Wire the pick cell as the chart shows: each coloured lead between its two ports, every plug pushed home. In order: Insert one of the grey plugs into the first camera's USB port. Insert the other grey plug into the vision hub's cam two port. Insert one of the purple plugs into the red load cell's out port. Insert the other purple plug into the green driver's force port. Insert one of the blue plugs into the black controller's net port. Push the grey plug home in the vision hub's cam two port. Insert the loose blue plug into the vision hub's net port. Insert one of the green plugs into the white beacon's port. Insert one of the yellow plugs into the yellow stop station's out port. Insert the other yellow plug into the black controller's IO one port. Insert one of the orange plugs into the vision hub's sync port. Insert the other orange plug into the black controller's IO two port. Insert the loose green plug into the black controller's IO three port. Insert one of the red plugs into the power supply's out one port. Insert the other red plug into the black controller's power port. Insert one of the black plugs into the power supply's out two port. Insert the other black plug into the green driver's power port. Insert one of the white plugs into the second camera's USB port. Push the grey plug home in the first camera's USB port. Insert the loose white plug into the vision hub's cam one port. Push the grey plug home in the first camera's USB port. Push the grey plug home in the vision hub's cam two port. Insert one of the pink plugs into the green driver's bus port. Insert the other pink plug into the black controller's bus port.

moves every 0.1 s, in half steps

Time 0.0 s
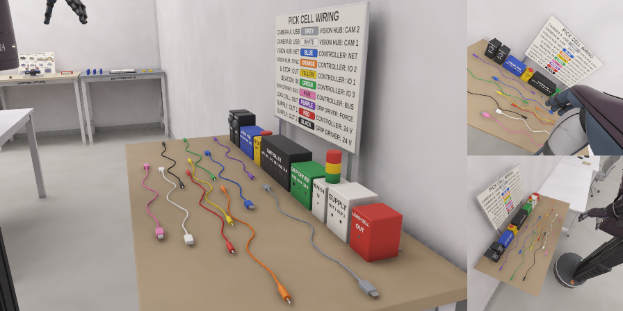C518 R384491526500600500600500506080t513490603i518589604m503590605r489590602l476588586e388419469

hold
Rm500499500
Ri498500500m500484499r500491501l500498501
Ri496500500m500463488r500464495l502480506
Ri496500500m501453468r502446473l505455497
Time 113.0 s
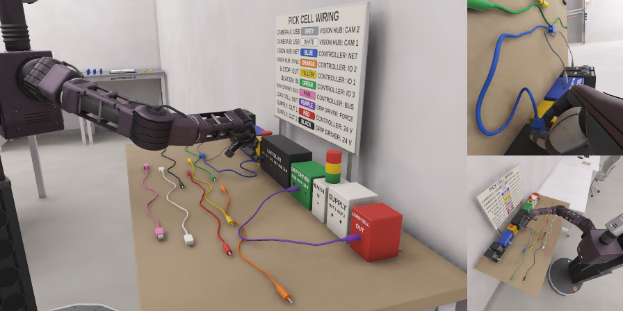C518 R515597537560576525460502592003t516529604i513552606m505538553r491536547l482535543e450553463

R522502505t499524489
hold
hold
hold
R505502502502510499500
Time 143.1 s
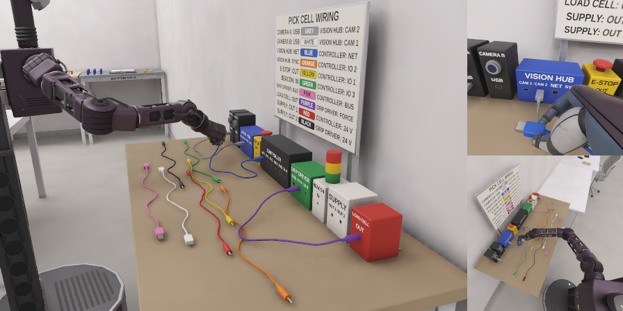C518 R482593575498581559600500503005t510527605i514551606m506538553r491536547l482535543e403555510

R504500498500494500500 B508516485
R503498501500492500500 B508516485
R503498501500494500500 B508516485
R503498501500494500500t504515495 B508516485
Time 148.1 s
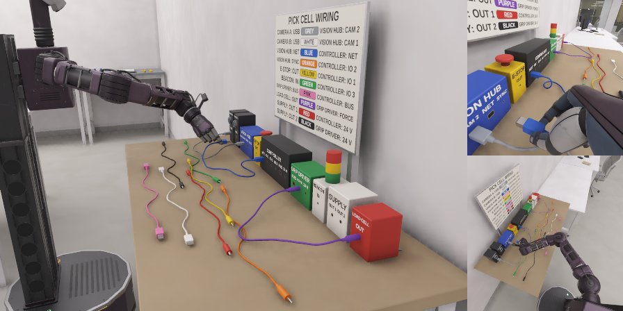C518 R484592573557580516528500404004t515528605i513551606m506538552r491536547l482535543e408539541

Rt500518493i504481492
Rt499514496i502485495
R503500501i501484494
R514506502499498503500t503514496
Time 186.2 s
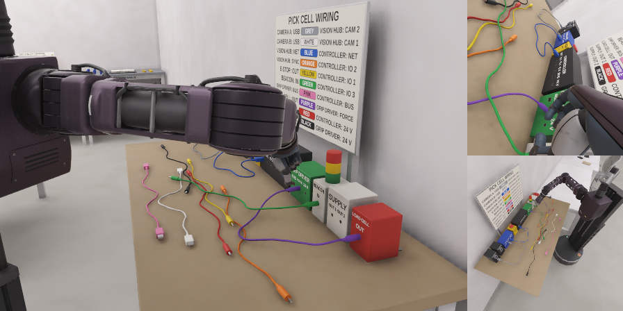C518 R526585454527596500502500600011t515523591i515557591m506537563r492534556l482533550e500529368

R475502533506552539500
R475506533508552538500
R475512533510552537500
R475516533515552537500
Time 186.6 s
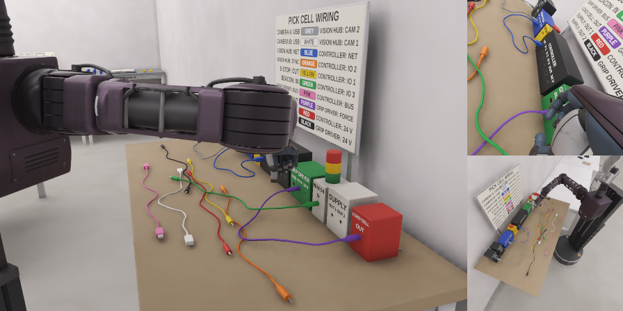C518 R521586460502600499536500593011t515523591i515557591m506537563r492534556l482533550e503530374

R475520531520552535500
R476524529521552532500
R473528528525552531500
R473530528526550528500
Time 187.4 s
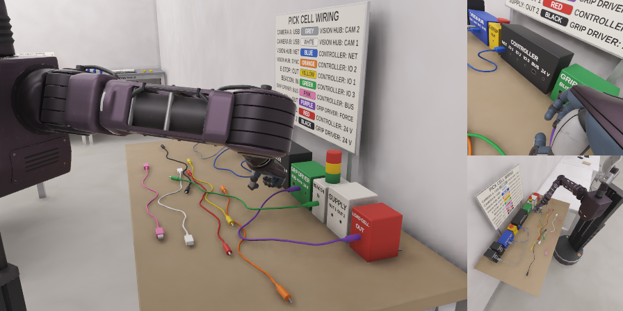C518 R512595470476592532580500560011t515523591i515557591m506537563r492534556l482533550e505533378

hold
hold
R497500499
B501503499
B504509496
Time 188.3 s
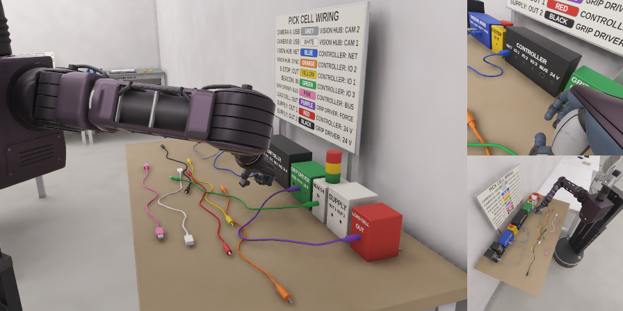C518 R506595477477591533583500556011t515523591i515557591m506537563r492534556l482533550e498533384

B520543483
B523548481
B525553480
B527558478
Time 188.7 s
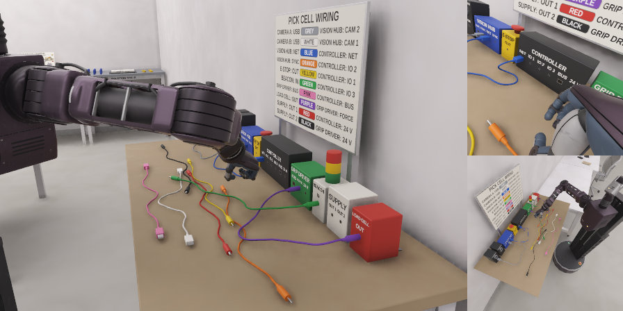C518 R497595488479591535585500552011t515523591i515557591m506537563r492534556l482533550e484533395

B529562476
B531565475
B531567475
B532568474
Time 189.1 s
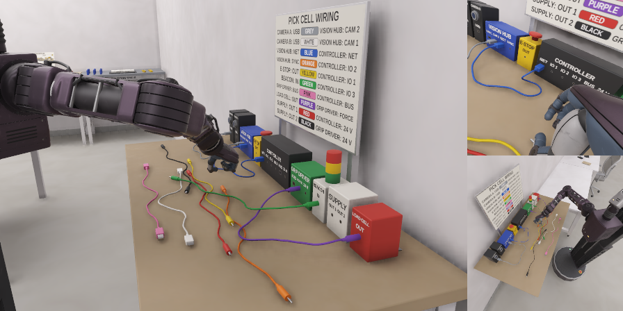C518 R485595505481591536589500546011t515523591i515557591m506537563r492534556l482533550e466533412

B532568474
B532568474
B532568474
B532566474
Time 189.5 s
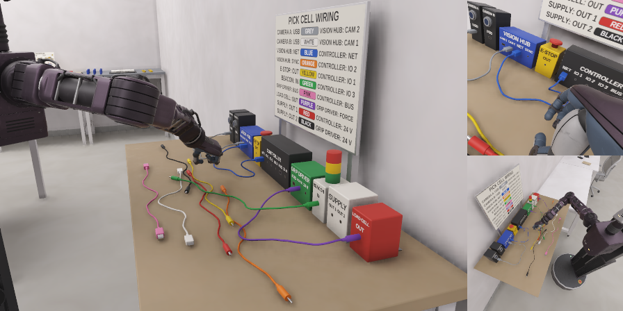C518 R474595522484591537592500539011t515523591i515557591m506537563r492534556l482533550e448533432

B531564475
B529561476
B527558478
B525553480
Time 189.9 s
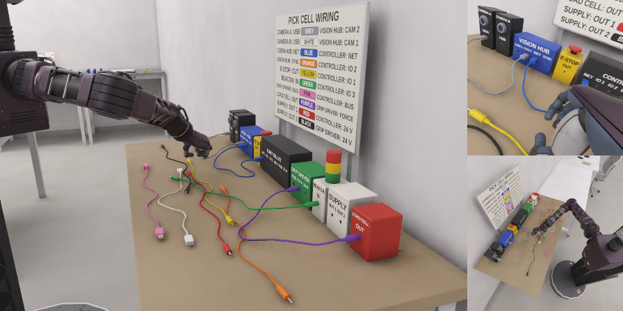C518 R466595539486591538595500533011t515523591i515557591m506537563r492534556l482533550e433533450

B523550481
B520544483
B517537486
B514531488
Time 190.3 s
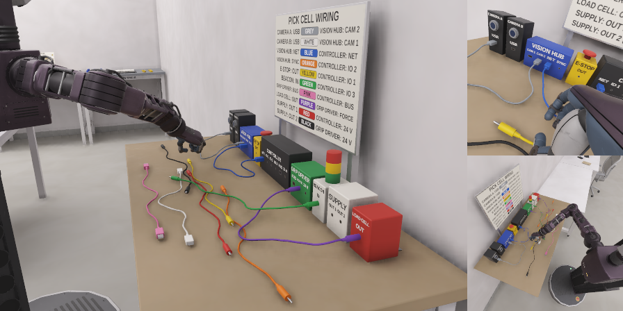C518 R461595551488591539596500528011t515523591i515557591m506537563r492534556l482533550e423533465

B511524491
B508517494
R498498501 B504510496
hold
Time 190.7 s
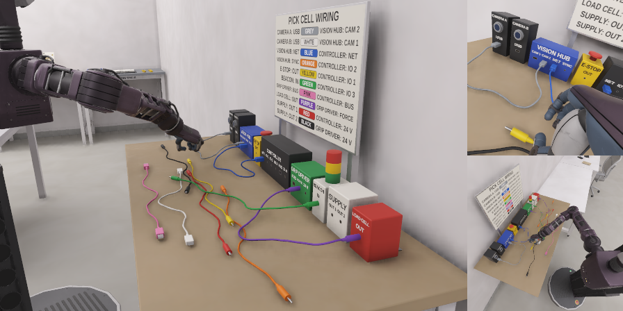C518 R459595555489591539596501526011t515523591i515557591m506537563r492534556l482533550e419533471

hold
hold
hold
hold
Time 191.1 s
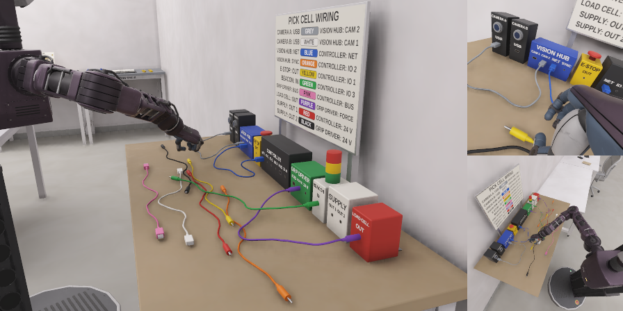C518 R459595555489591539596501526011t515523591i515557591m506537563r492534556l482533550e419533471

R496510511t500501500i500499500
R495524518t500504499i500496499m500500498r500500499l500500499
R493538527500502500500t500502500i500499500m500500499l501500500
R492544532t499500500r500499500
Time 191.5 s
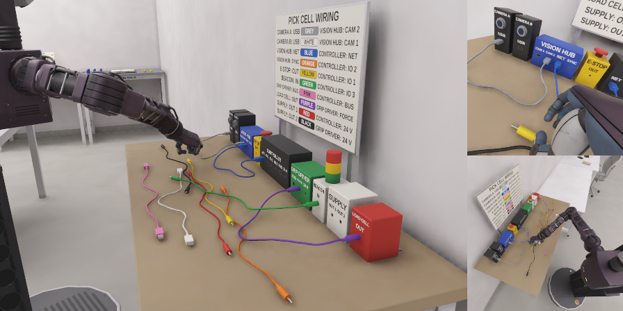C518 R458600558489591539597501526008t515525590i515555591m506537561r492534555l482533550e421535474

R492540530499504498500m500500501
R493530523
R494522516t500499500
R496518511
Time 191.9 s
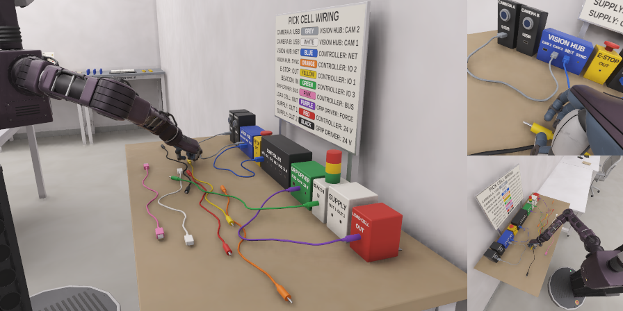C518 R457606562490592539597500525010t514524590i515555591m506537562r492533556l483533550e424539478

R497516508
R497514508t500498500i499502500
R498510505
hold
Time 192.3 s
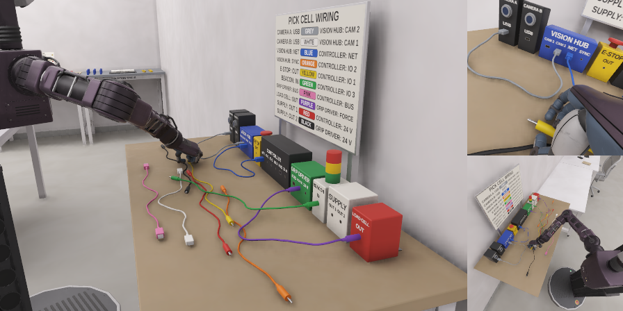C518 R457608563490592539597500525012t514522590i514557591m506537562r492533556l483533550e425540480

R500500491
R502502484
R502506486
R501510493t499499501
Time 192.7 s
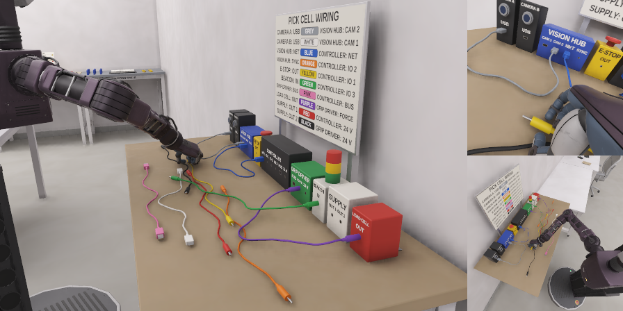C518 R457608561490591539597500525012t516522590i514557591m506537562r492533556l483533550e424540479

R501510497500500500500
hold
Rt498504501i501495500
hold
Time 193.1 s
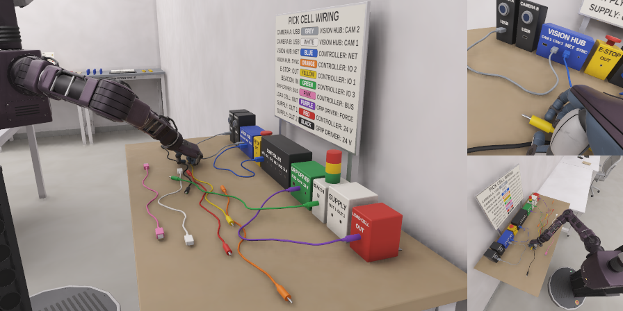C518 R457608561490591539597500525010t517523590i515555592m506537562r492533556l483533550e424540479

Ri501495500
Rt497498501i500495500
Ri500495500
Ri500495500
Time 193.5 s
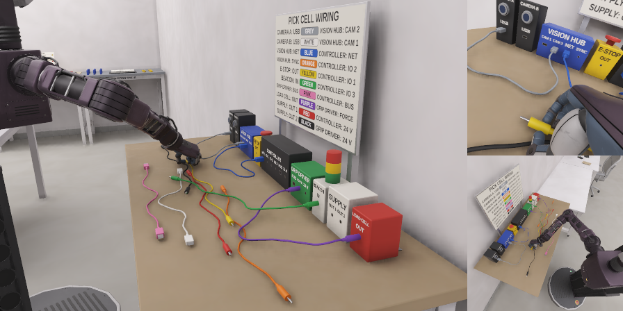C518 R457609561490591539597500525008t517523590i515549592m506537562r492533556l483533550e424540478

R501506502i501495500
Ri501495500
Ri501495500
Ri500495499
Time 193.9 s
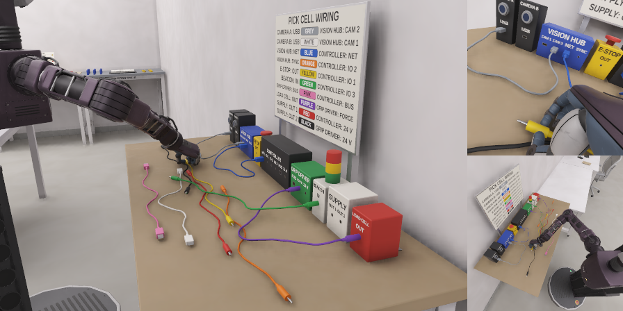C518 R457608561490591539597500525005t517522590i516544592m506537562r492533556l483533550e424540479

Rt497502501i500498499
Rt498506499i501496497m500500498r500501498l500500499
Rt498509498i502493495m500500497r500500497l500500498
hold
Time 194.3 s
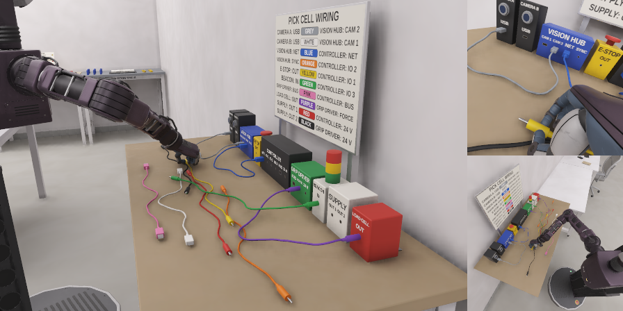C518 R457608561490591539597500525003t517525590i516544592m506537560r492534554l482533549e424540478

Rt498508497i502492495m500500497r500500498l500500498
Ri502491495r500500498l500500498
Rm500500497r500500498
Rr500500498l501500498
hold
R502506505t498510496i502489494m500500498r500500498l500501498
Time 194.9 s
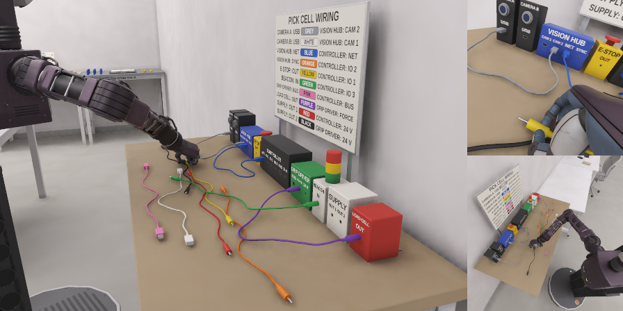C518 R457608561490591539597500525003t518525590i516544592m506537556r492533550l483533546e424540478

R500492520t498511495i502488492m500500498r500501498
R496476539t499512495i503488492m500500498l500500498
R489464568500502500500t499512494i502487491m500500498r500501499l500501498
R482460587500504500500m500501498r500501499
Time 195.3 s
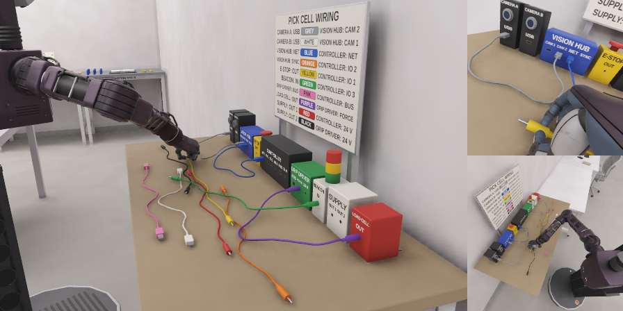C518 R457605567490591539597500524002t516525591i516544592m506537554r492534549l482534543e426540482

R479464599500506500500e536512576
R480470601499508498500e536512585
R480476606499508498500r499501499e534512594
R480484606500508500500
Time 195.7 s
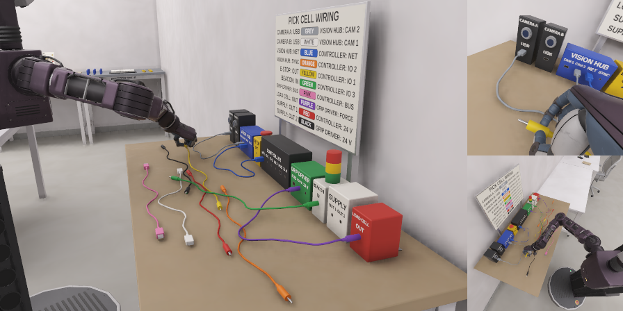C518 R453599586492592539598500520003t516525591i516544593m506538553r492535548l482535543e433543498

R480490606500508500500
R480494606502508499500
R481498605501508497500
R482498602502508499500e499514610
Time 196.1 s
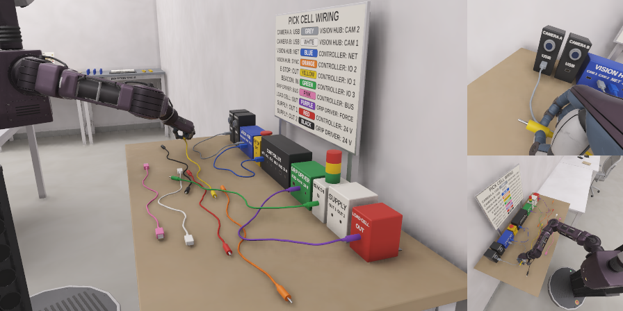C518 R450598606494591540599500515003t516525591i516544593m506538553r491536547l482535543e436547518

R483498589500508500500
R486498566500506500500
R491500535
hold
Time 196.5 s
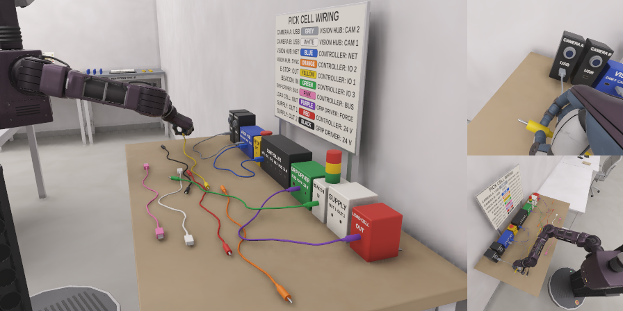C518 R448598619495592540599500511003t516525591i516544593m506538553r491536547l482535543e435549532

R498498501
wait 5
R497498499
hold
hold
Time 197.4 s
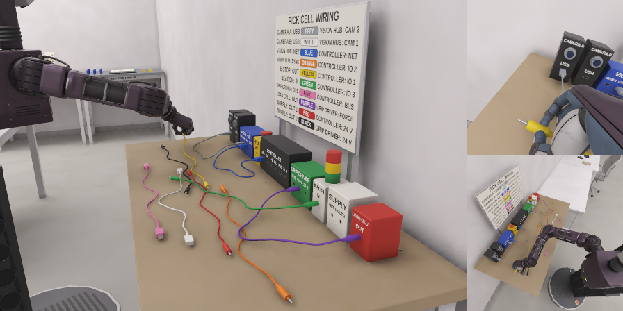C518 R448598619495591540599500511003t516525591i516544593m506538553r491536547l482535543e435549532

R498494516
R500488533
R500486544
R500486539
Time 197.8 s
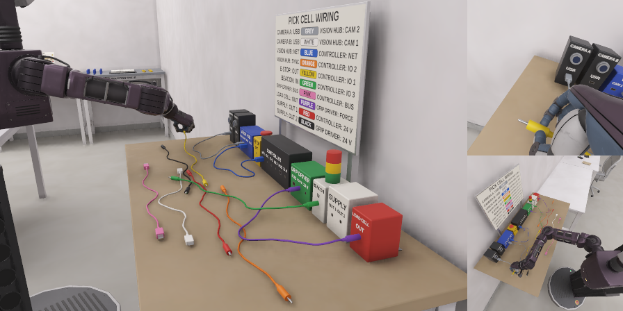C518 R448596625495591540599500511003t516525591i516544593m506538553r491536547l482535543e434548537

R500490524
hold
hold
hold
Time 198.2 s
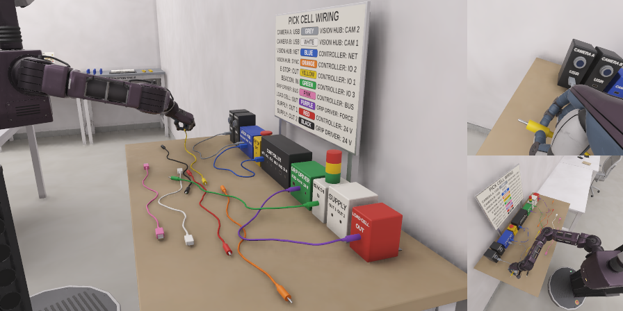C518 R448595627495591540599500511003t516525591i516544593m506538553r491536547l482535543e433548539

R498500501
hold
R500500496 B501501501
R500498489500502500500 B502502503
R502498484 B503502504
R502498479 B504503505
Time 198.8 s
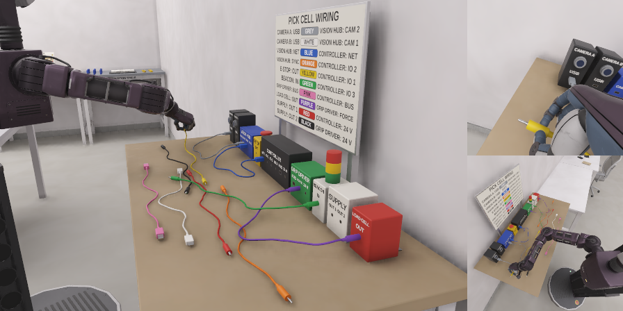C518 R448595627495591540599500511003t516525591i516544593m506538553r491536547l482535543e434548540

R506498473500504500500 B505504506
R505498467 B506505508
R506500464500504500500e508492468 B507506509
R507500457500504500500 B508507511
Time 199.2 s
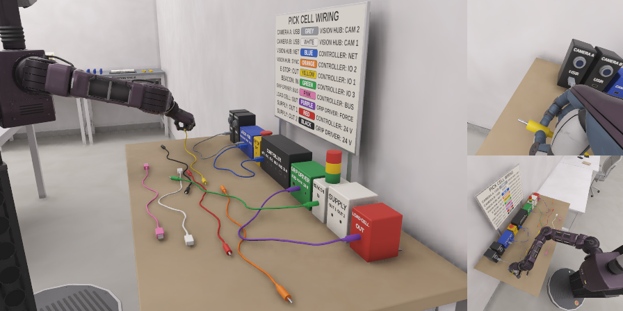C518 R449595627495591540599500511003t516525591i516544593m506538553r491536547l482535543e436548540

R508500455500506500500 B509507512
R508500450499506498500 B509507513
R510498445499506498500 B510508513
R510498440500506500500 B511509514
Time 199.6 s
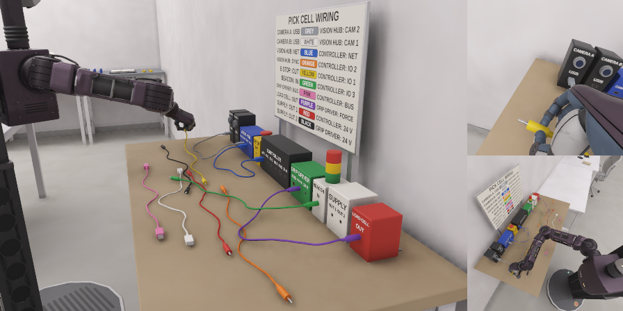C518 R449595627496591541599500511003t516525591i516544593m506538553r491536547l482535543e438547540

R512500438498506501500 B512510515
R513500437498508501500 B512510516
R514500434500508500500e503488439 B513511517
R513498431500508500500 B513511518
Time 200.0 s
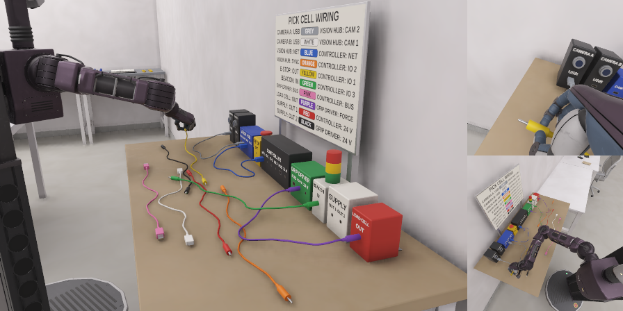C518 R449595627496591540599500510003t516525591i516544593m506538553r491536547l482535543e440546541

R514498428500508500500 B513511518
R513498426498508501500 B513511518
R515500425500508500500 B514511518
R514500424500508500500 B514511519
